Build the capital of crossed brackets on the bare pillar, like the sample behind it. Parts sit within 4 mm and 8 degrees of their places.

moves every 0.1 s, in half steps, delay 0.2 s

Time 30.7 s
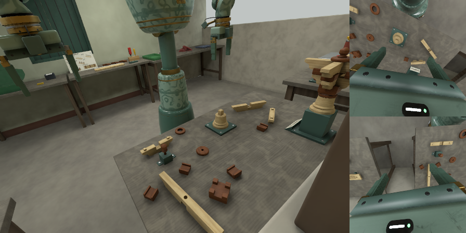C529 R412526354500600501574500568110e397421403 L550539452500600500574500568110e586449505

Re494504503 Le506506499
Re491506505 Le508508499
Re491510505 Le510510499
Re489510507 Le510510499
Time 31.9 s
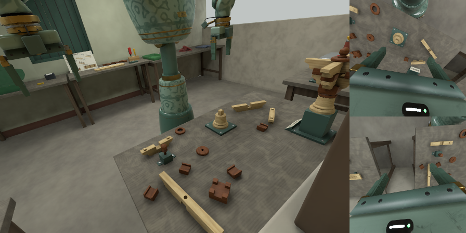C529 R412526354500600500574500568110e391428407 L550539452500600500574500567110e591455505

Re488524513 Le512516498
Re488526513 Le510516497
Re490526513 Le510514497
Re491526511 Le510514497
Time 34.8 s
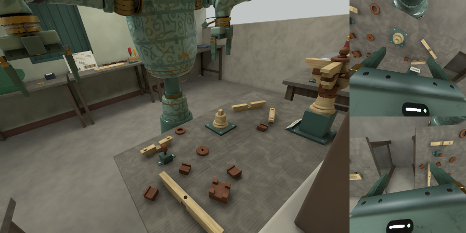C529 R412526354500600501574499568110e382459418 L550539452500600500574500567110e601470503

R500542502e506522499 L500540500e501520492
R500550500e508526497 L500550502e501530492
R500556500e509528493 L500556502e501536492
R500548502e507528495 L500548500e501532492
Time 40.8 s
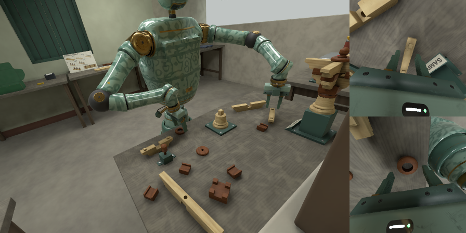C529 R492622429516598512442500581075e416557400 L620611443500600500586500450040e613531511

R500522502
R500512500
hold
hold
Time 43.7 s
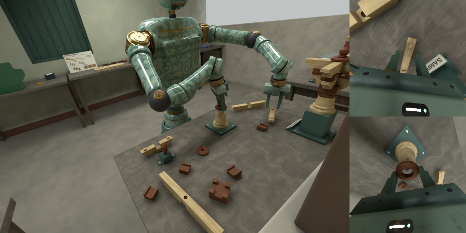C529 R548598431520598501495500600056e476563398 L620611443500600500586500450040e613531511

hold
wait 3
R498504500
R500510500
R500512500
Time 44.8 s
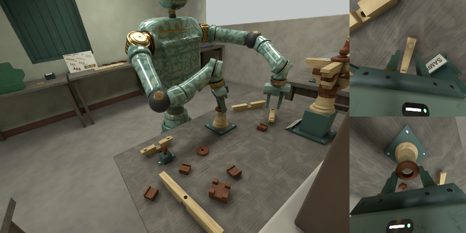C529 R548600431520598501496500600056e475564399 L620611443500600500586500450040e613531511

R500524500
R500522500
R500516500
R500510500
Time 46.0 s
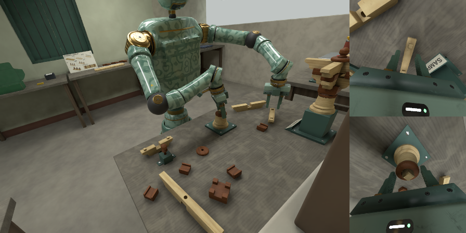C529 R548608431520598501496500600066e473568402 L620612443500600500586500450040e613531511

R496468497
R493452479500504500500
R484444450500508498500e480468467
R476450422501512496500e458470466
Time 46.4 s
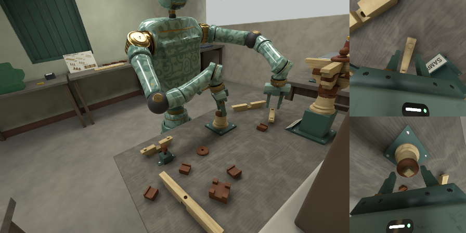C529 R548603430520598501496500600066e473566400 L620611443500600500586500450040e613531511

R470466405499514496500e445478471
R469484397499516496503
R469496397501518496500
R469504395499518494504
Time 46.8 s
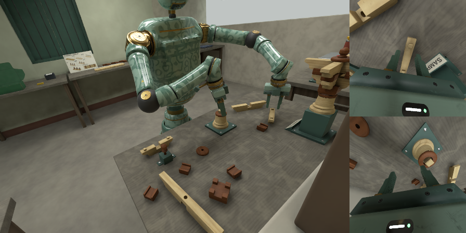C529 R543594412523597498506500600066e466560393 L620611443500600500586500450040e613531510

R469508395497516494500
R469512397499516496500
R469516397499518496500
R469518397497518494503
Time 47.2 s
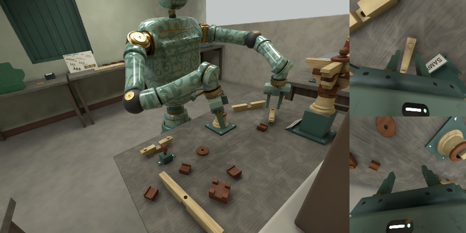C529 R537595389527596495518500598071e453558390 L620611443500600500586500450040e613531511

R469518397497516494500e475504505
R469522399497516496500
R471526399497516496500
R471528399497516496500
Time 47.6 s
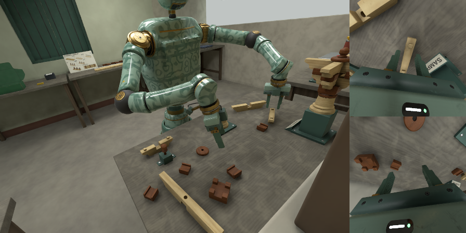C529 R530599366529595491531500595074e445557390 L620611443500600500586500450040e613531511

R471530399497516496500
R474530408497516496500
R478530420497514496500
R484526439496510497500
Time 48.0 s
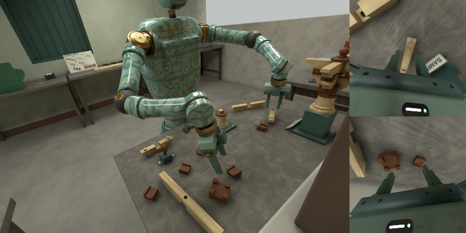C529 R524606344531594486542500591074e445557390 L620611443500600500586500450040e613531511

R491522464496506497500
R496514483
R499506496
hold
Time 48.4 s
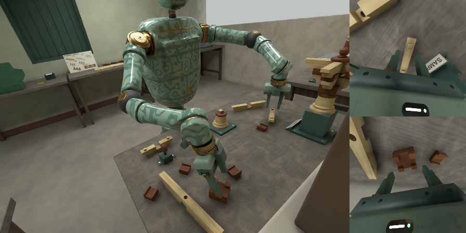C529 R521611333532593482548500588074e449558390 L620611443500600500586500450040e613531511

hold
hold
hold
R500498500
hold
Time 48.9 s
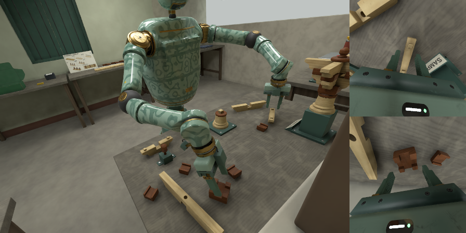C529 R521612332532593482548501588074e449558390 L620611443500600500586500450040e613531511

hold
R500498502
hold
R500500502
R500510500
R498524500
R498538502
R500546502500502500500
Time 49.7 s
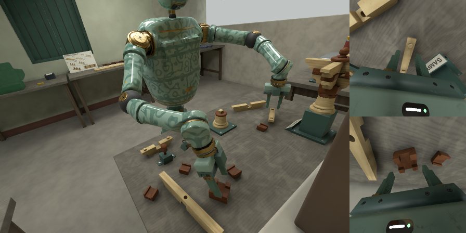C529 R521613332532593482548501588074e449558390 L620611443500600500586500450040e613531510

R500540502
R500526502500500500500
R500512502
hold
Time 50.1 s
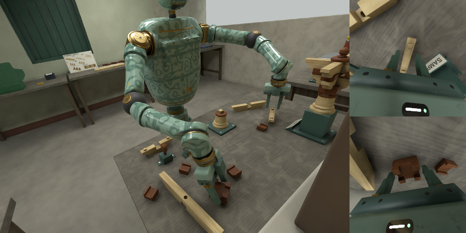C529 R521622332532593482549500587074e451561392 L620611443500600500586500450040e613531511

hold
R498498500500500500460
R498498500500500500460
R500498500500500500460
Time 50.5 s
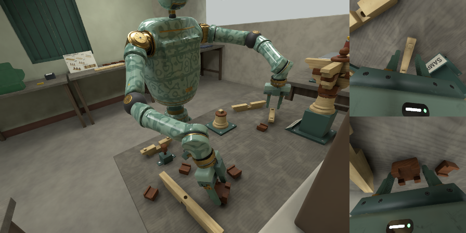C529 R521623333532593482548500588074e452561392 L620611443500600500586500450040e613531511

R500498500500500500490
R500496502500500500490
R502484512500496500490
R509470527500492500500
R517460555500484500500
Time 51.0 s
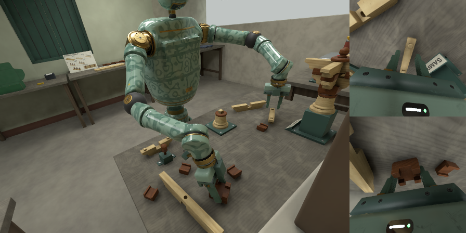C529 R521623333532593482548500588057e452561392 L620611443500600500586500450040e613531511

R524456582500476500500
R526456594500470500500
R527458598502468500500
R529460601502468500500
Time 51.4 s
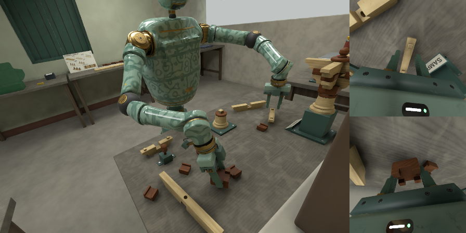C529 R524615343534593485538501593057e446561392 L620611443500600500586500450040e613531510

R529462601502470500500
R529464601502468500500
R529464601502468500500
R529466603502468500500
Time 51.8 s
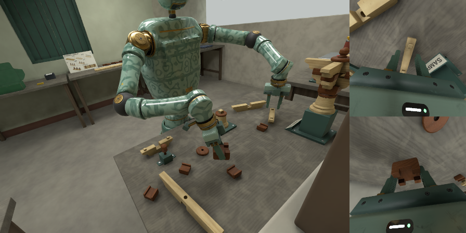C529 R530607365536593493516501599057e442561393 L620611443500600500586500450040e613531510

R531468603502468500500
R531468603502468498500
R529470603502468500500
R529472603502468500500
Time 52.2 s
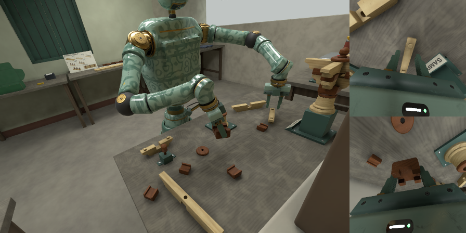C529 R536600387536593502492501600057e445560392 L620611443500600500586500450040e613531510

R529476603500468500500e550510507
R529480605500468500500
R527484602500468500500
R524494590500472500500
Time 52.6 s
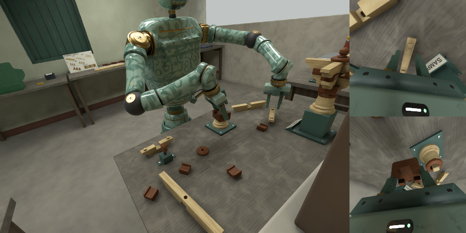C529 R542594409534593511469500595057e454562393 L620611443500600500586500450040e613531510

R521506573502476500500
R512514546502484500500
R505516523
R501512510500498498500
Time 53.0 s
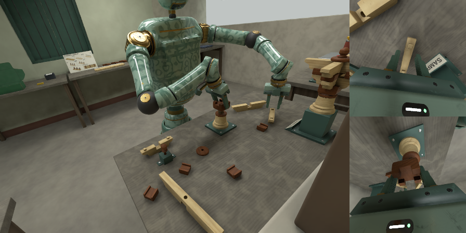C529 R547593429531593518449500586057e465563395 L620611443500600500586500450040e613531510

hold
hold
hold
hold
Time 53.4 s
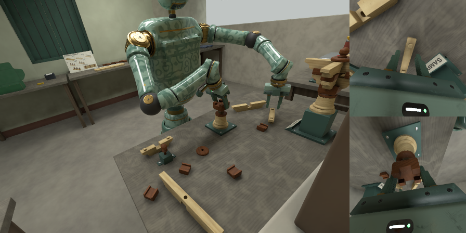C529 R548596432531593519446500584057e466565397 L620611443500600500586500450040e613531510

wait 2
R500502500
R500504502
R500506502
R500506502
R500508500
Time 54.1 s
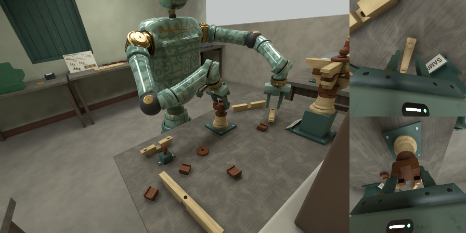C529 R548596432531593519446500584057e466566397 L620611443500600500586500450040e613531510

R500510500
R498512500e497512510
R500518500
R502514500
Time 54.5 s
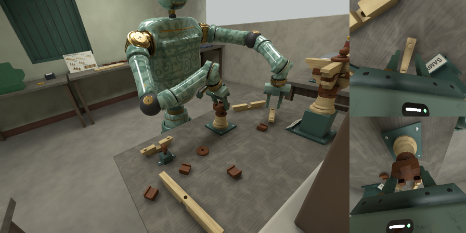C529 R548598432531593520446500584057e466567398 L620611443500600500586500450040e613531510

R500506500
hold
hold
hold
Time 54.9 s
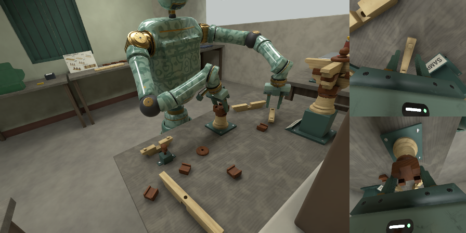C529 R548601432531593519446500584057e465569400 L620611443500600500586500450040e613531510

R500500500500500500510
R500500500500500500509
R500498500
hold
R498488500
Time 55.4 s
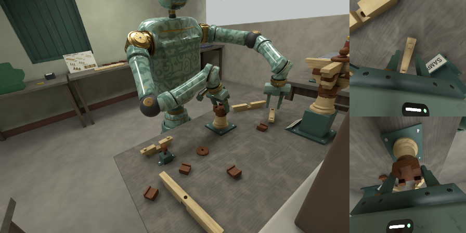C529 R548601432531593520446500584066e465569400 L620611443500600500586500450040e613531511

R498472502
R494448499
R486422496
R467416488498500502500
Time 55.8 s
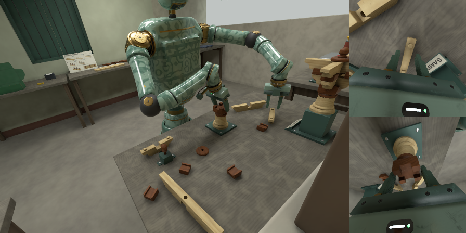C529 R548598432531593520446500584066e466567398 L620611443500600500586500450040e613531510

R442428478497500504500
R421452471499498506493e440456466
R408480466497498508500e416472479
R402502465497500508491e399482489
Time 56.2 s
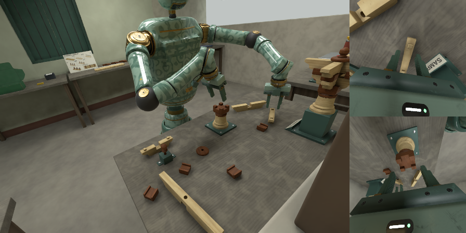C529 R541581429530594518447501585066e464556389 L620611443500600500586500450040e613531510

R402516465497500506500e389484500
R402526465497498506493e386484511
R404534463497498508500e386480521
R406540465497500508495
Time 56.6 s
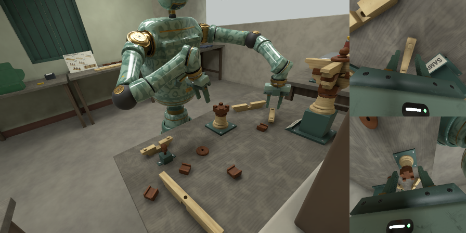C529 R521580421526595516446501584052e443551386 L620612443500600500586500450040e613531511

R410542466497500506500
R411546468497500506500
R411548468497500506500
R413552468497500506500
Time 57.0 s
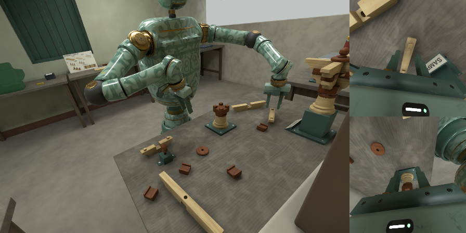C529 R501588413522596514446500584040e418544392 L620611443500600500586500450040e613531510

R417554469497500506500
R425552472497500504500
R437548476497500504500
R454540484
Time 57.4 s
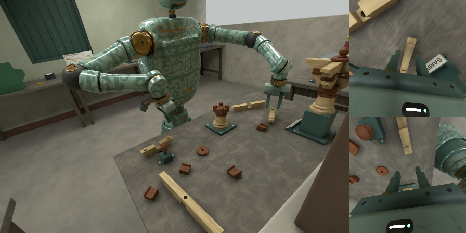C529 R482600405518598512445500584040e402529397 L620611443500600500586500450040e613531510

R473530490498500502500
R486518496
R494506499
hold
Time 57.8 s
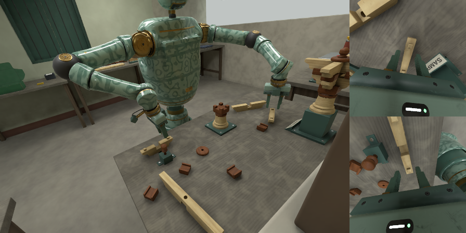C529 R471609401516598511445500584040e399521399 L620611443500600500586500450040e613531510

hold
hold
R500512500
R500528500
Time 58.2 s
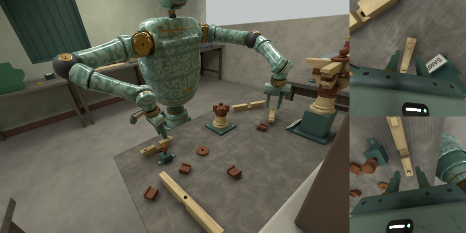C529 R471610400516598510445500584040e399521399 L620611443500600500586500450040e613531510

R500546500
R500554502
R500546502
R500530502
